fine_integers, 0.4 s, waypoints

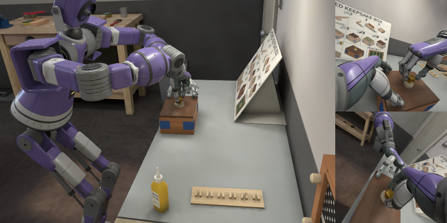R 513 -28 978, -1 0 -100, 14 99 0, 33, tips 15 23 125, 24 71 126, 7 71 125, -10 41 66. L 510 39 954, 7 -79 -61, -100 -4 -7, 88, tips 19 4 125, 23 -99 126, 9 -99 125, -10 -41 65. Base. Camera 740 -1145 1507, -21 86 -46, 98 21 -6
51307,-2846,97752,-2153,-31268,10,3334,1485,2280,12451,2354,7097,12570,659,7131,12540,-992,4055,6578,50979,3914,95353,17011,-16915,9109,8796,1920,414,12492,2346,-9910,12584,898,-9854,12480,-979,-4071,6505,0,0,0

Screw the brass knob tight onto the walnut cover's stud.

51404,-2823,97719,4789,-31020,-77,1632,1496,3159,12452,2358,6029,12579,657,6231,12544,-991,4026,6537,50945,3959,94857,17068,-16872,8958,8879,1540,534,12453,2339,-9905,12587,645,-9847,12553,-977,-4071,6515,-3,-3,-1
